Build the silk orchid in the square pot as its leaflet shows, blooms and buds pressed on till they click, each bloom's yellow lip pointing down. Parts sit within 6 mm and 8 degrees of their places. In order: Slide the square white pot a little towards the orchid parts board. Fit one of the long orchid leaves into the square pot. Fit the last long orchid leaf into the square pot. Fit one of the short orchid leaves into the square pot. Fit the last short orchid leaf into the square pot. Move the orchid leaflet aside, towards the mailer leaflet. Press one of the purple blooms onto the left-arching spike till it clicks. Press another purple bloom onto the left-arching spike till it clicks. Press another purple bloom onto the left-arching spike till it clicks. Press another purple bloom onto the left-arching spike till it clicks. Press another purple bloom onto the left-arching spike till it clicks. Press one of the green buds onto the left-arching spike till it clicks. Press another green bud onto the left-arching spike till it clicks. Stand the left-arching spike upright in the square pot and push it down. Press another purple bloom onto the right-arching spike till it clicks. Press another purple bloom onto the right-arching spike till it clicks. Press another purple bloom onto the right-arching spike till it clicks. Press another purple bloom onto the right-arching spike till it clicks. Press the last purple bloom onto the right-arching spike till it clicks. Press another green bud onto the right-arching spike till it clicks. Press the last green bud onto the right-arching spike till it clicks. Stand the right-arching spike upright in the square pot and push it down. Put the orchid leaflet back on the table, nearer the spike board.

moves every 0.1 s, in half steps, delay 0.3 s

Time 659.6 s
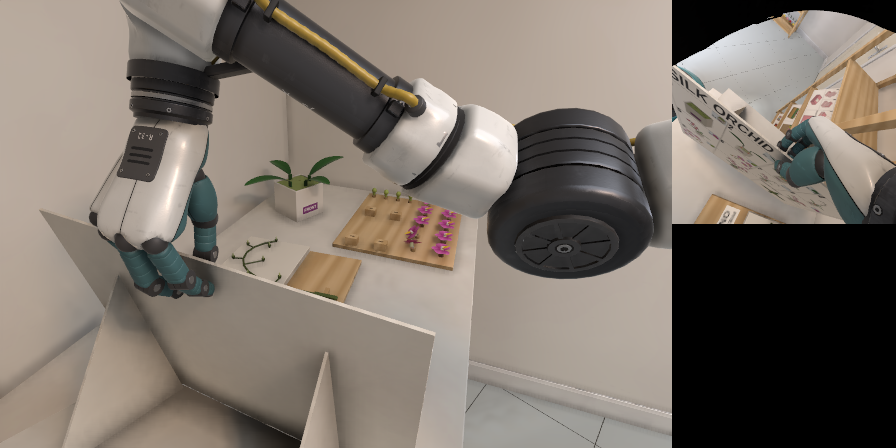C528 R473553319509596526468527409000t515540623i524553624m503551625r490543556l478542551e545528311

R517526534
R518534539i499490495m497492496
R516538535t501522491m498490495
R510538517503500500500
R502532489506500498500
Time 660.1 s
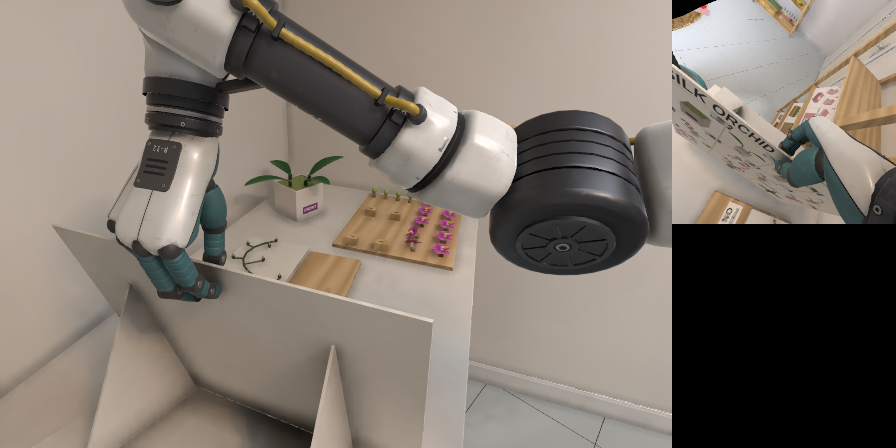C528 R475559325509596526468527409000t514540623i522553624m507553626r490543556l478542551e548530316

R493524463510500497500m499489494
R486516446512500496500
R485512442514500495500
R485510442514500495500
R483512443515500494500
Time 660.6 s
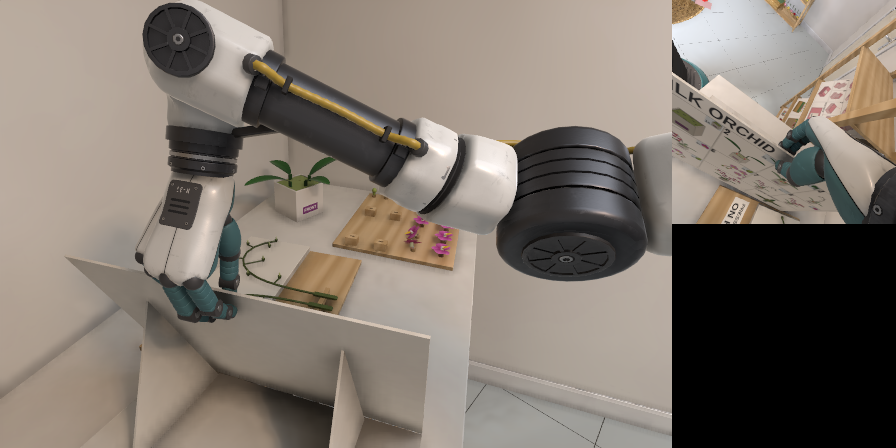C528 R475567324510595530468532411000t513540624i522553624m505553626r490543556l478542551e548534312

R485514445516500495500
R486516446515498497500
R489514454512498496500
R492510461510500497500
R494506472509500499500
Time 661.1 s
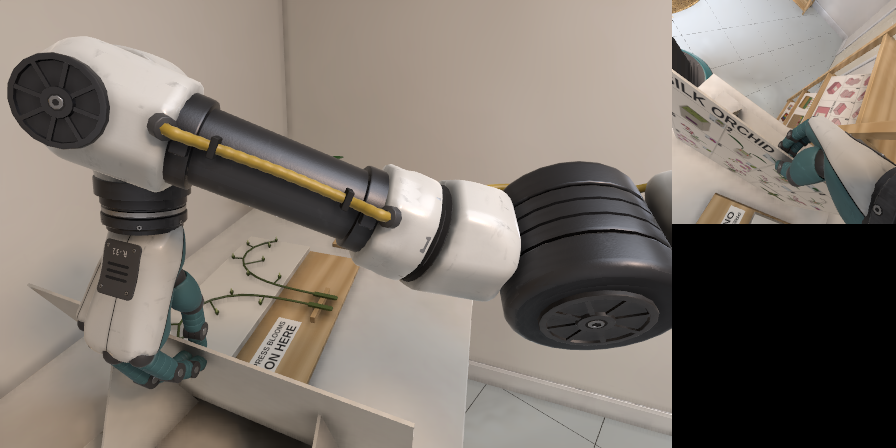C528 R470572311515590541470544415000t513540624i522553624m505552625r490543556l478542551e542534296

R499504481
Rt503522491m501488494
hold
Rt503522490m499490495
Rt501522490m497492496
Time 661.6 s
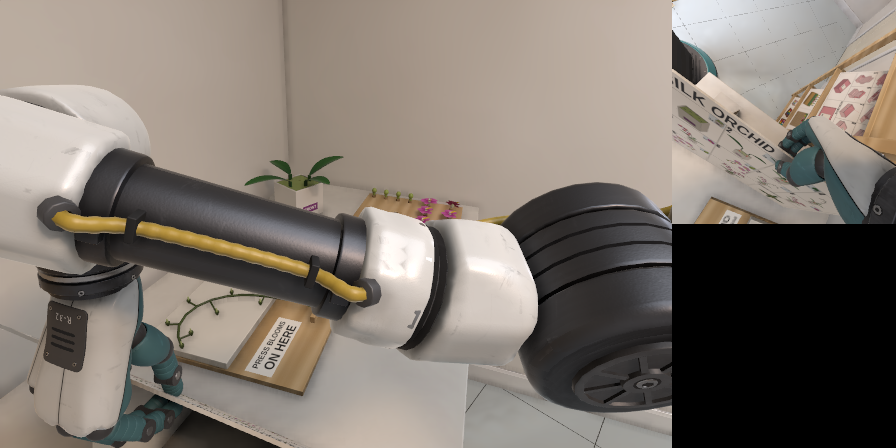C528 R468575304516587547471550418000t514540624i522553624m506552625r490543556l478542551e540533289

Rt501517493i499492497m498494497
Rt500506498i500497499m500498499
Rt500499500i500501500m501501500
Rt500497500i500503500m501503500
Rt500495500i500505500m502505500
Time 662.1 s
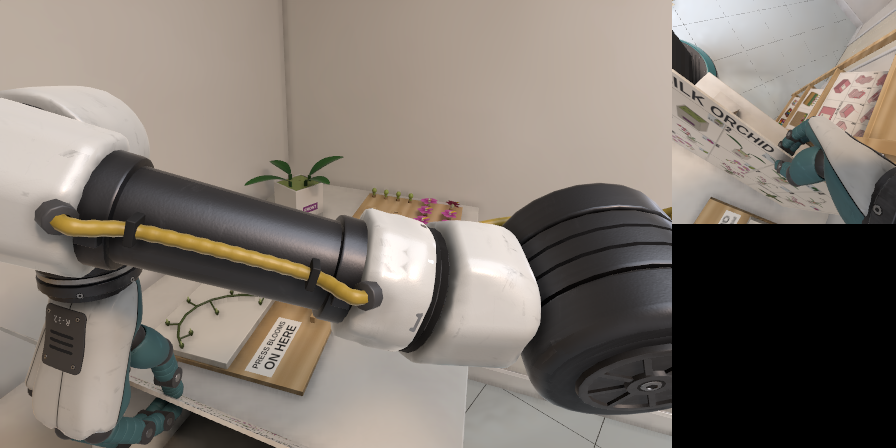C528 R468575304516587547471550418000t515539624i523553624m508553626r490543556l478542551e540533289

Rt500484500i500517501m501518499r500498504l500499504
Ri500514501m499515499r500499504l500499503
Rt500491500i500509501m499510500r500498507l501498506
Rm498502500r500500504l500500503
Rr500500503l500500503
R503494498m498500500r500500502l500500502
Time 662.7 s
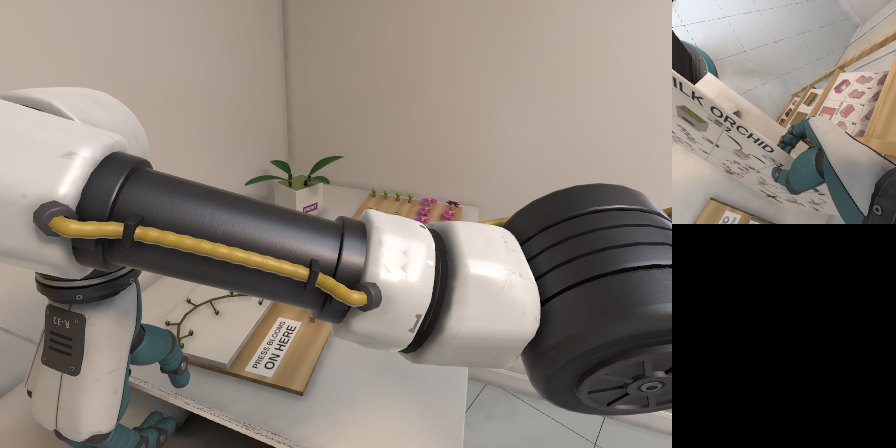C528 R468575304516587547471550418030t515524624i523569625m509569625r490542559l478541554e540533289

R503486493r500500502
R501476487
R497466482r500499501l501500501
R496460478r500499501
R498460480
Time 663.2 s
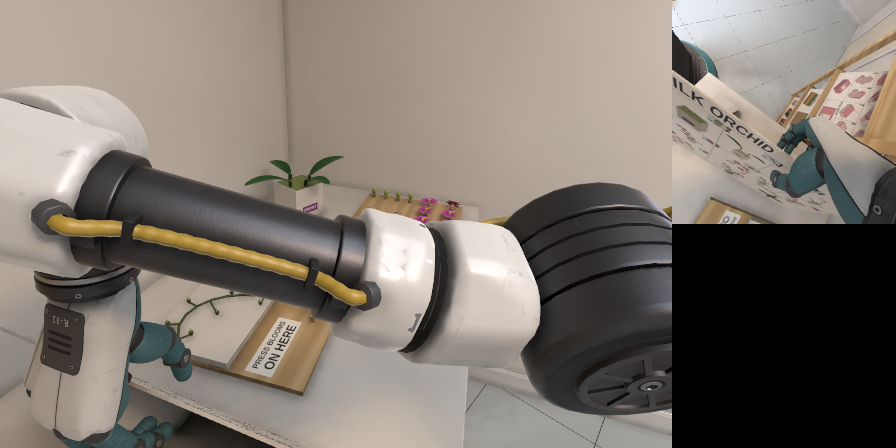C528 R467574303516587547471550418031t515523624i523569625m506570625r490541565l478540558e540533288

R499464481r500500501l500499501
R499472486
R500478490
R501486494
hold
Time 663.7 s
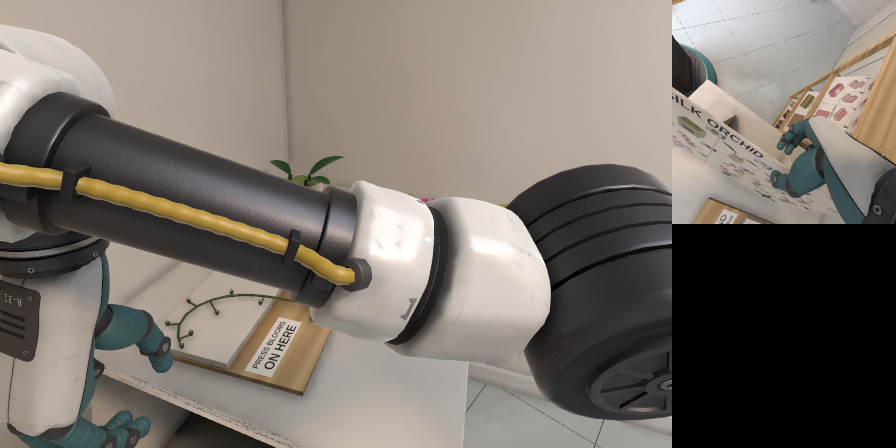C528 R466566299516587547471550418031t515523624i523569625m506570625r490540566l479539560e537528285

hold
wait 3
R506498498
hold
hold
hold
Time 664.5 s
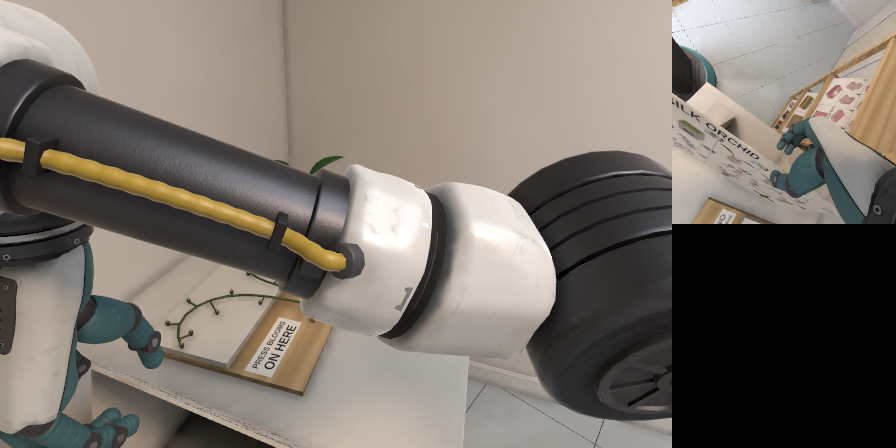C528 R465564298516587547471550418031t515523624i523569625m506570625r490540566l479539560e537528284

Ri500501500
Rt500497501i500506501m500496498
Rt500486502i498517502m499484487
Rt500474501i494528501m499475469
Rt501470498i494526498m500479460
Rt501478497i494518496m501491469
Rm501499481
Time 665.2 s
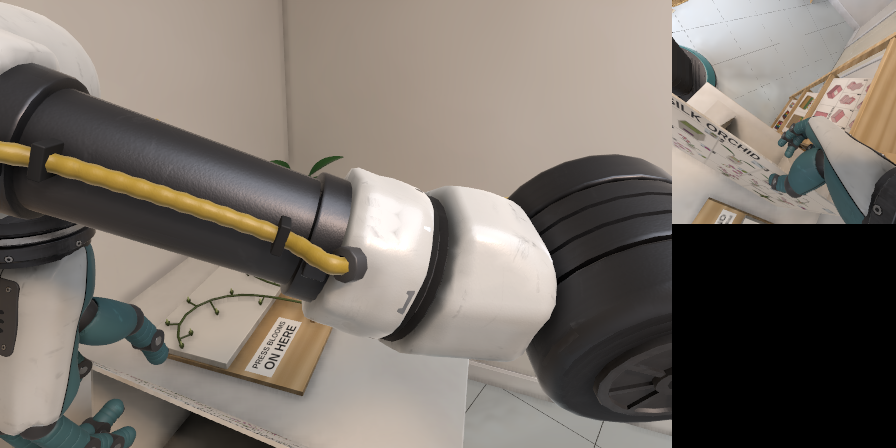C528 R466564298516587547471550418046t514510626i521588628m505553610r490540566l479539560e537528284

Rt500496499m501500492
Rm500500496
R504492499t500505501i500494501
R504470499t500512502i500489502
R504448499t500514501i500487501
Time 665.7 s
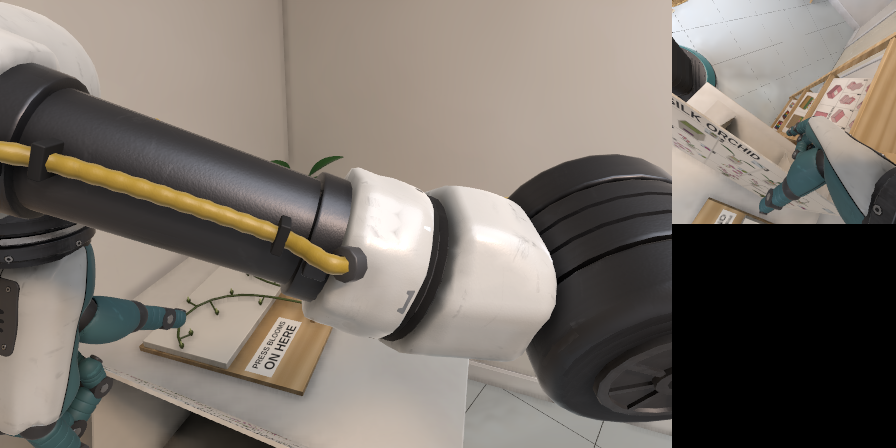C528 R466564298516587547471550418072t515488623i515606624m506544575r490540566l479539560e537528284

R503444498t500512500i500487500
R503454498t500510500i500489500
R504472499t500511500i500488500
Rt500512500i500488500
R504496499t500510500i500488500
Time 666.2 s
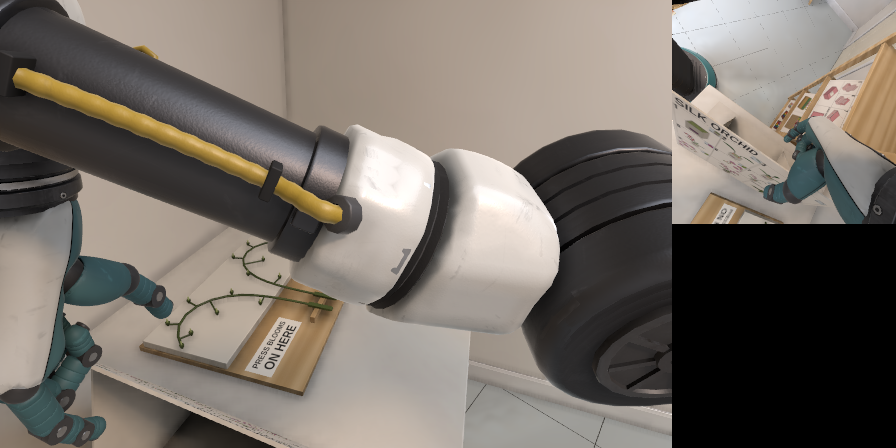C528 R465555298516587547471550418045t515505625i515587625m506544575r490540566l479539560e536524284

Rt500509500i500488500
Rt500509500i500495500
Rt500509500i500495500
Rt500502499i500495499m500500499r500500499l500500499
Rt499500500i500498500r499500500 B499499499
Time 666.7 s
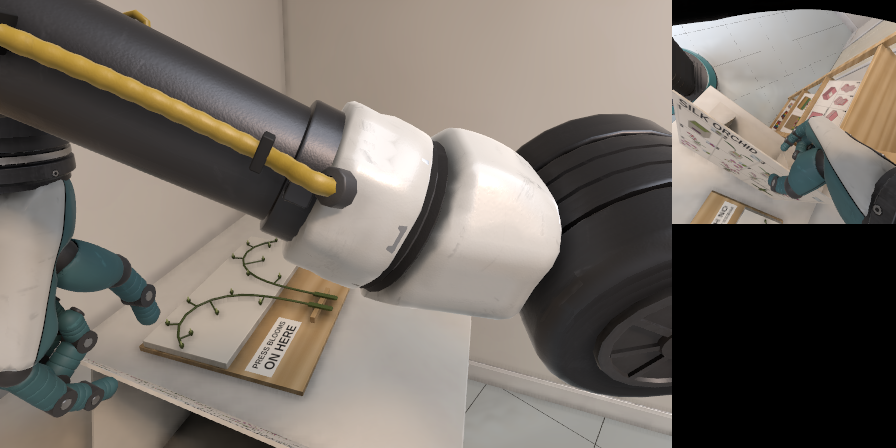C528 R465554298516587547471550418019t515522625i516570626m506544575r490540566l479539560e535523284

Rt500503499i500498499r500500499 B496495496
Rt500501500i499500500m500500501r500500501l501500500 B491491492
Rt500502500i500498500r501500500 B486487488
Rt500506499i500494499m500500499r500500499l500501499 B482483484
Rt500501500i500499500m500501500r499500500l500500501 B479479481
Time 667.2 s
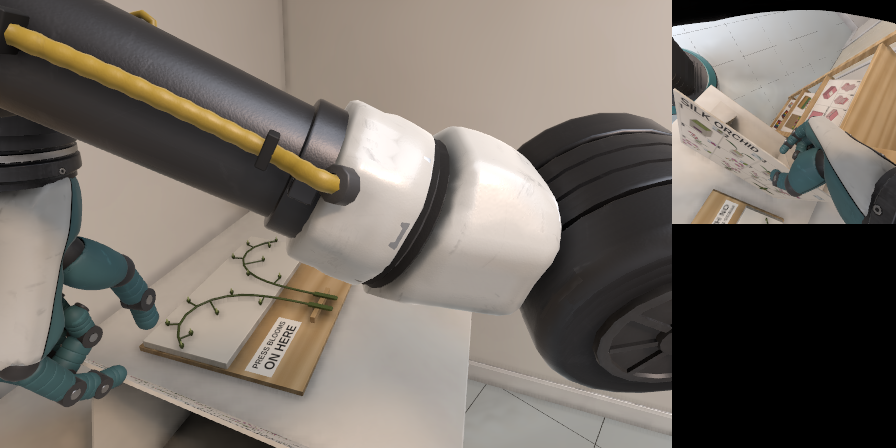C528 R467554301517587547471550419014t515526624i516566625m506544574r490540566l478539559e537523287

Ri500502500m500500501r500500501l500500501 B476476478
Rm500500501r500500501 B472473475
B470471473
Ri499501500 B468469472
B467468471
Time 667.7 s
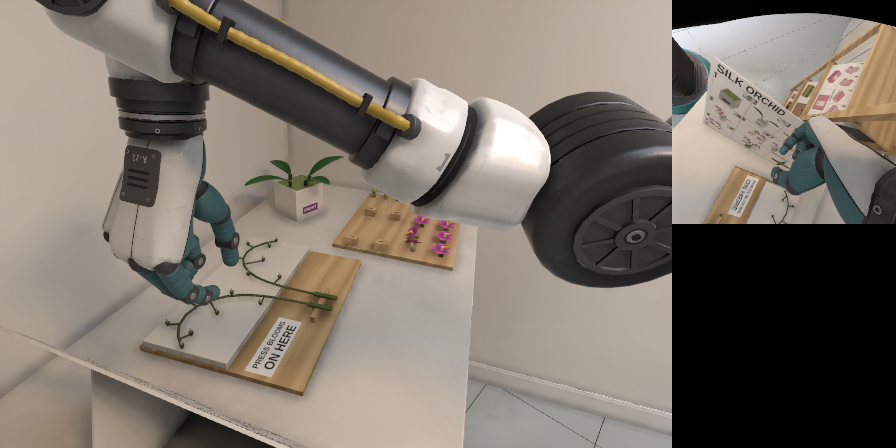C528 R480554329520587546465550421012t515527624i516566625m506544575r490540566l479539560e548523309

B465467469
B465467469
B465466469
B466468470
B469470472
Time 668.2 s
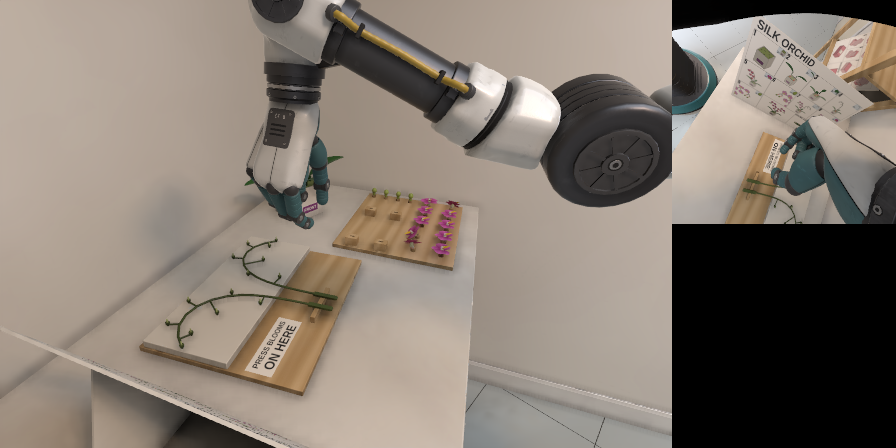C528 R505554370525587543455550426013t515527624i515566625m506544575r490540566l479539560e568523339

B470471473
B473473476
B476477479
B480480482
B484484485
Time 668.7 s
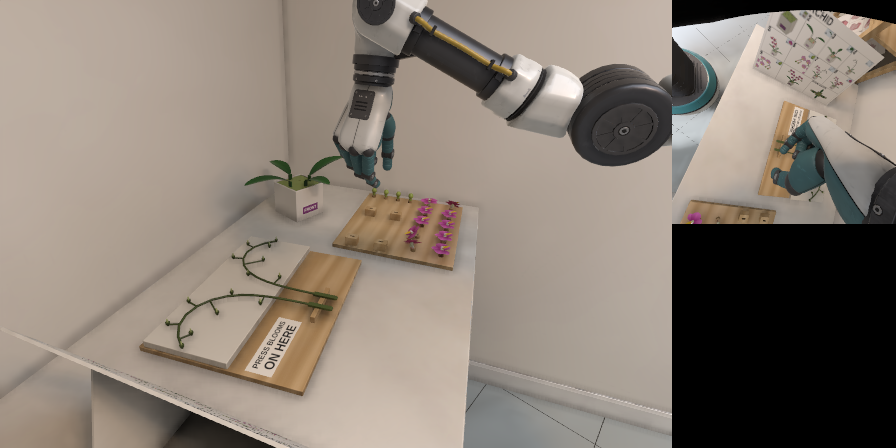C528 R526554399529587540449550430013t515527624i515566625m506544575r490540566l479539560e589523365

B488488489
B492492493
hold
hold
hold
